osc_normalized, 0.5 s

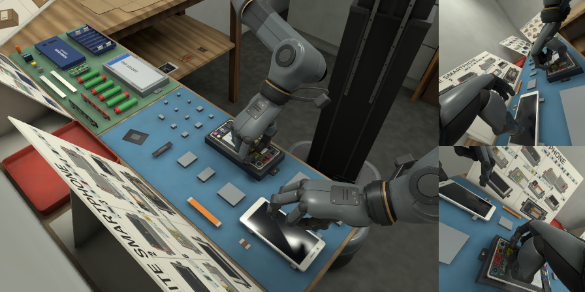R 467 -146 28, 0 1 -100, 91 -43 0, 3, tips 17 32 108, 25 58 109, 6 44 71, -13 41 63. L 596 -2 74, 10 -33 -94, -25 91 -34, 60, tips 17 -8 124, 27 -84 125, 6 -85 124, -13 -41 67. Camera 934 34 604, -58 -33 -74, -49 87 -1

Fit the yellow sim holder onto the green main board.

[-0.002, 0.002, 0.000, 0.000, 0.000, 0.000, 0.89, -0.002, -0.026, 0.009, 0.000, 0.025, 0.007, 0.000, 0.000, 0.000, 0.000, 0.000, 0.000, 0.000, 0.000, 0.000, 0.000, 0.000, 0.000, -0.26, 0.000, 0.000, 0.000, 0.000, 0.000, 0.000, 0.000, 0.000, 0.000, 0.000, 0.000, 0.000]
